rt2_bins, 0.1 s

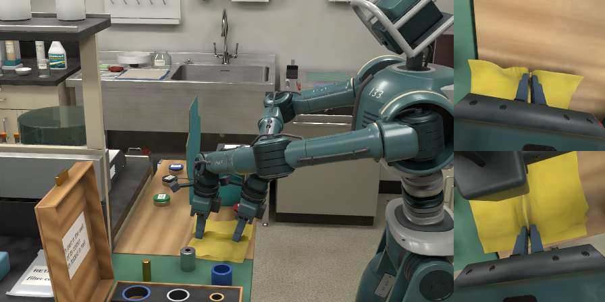R 449 12 18, 31 -1 -95, -7 -100 -1, 7. L 552 2 16, 13 -1 -99, -7 -100 0, 7. Base. Camera 339 1445 760, 9 -94 -33, -100 -10 1

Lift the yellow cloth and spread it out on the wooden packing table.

0 128 128 140 128 129 128 241 128 128 140 129 129 128 236 128 128 128
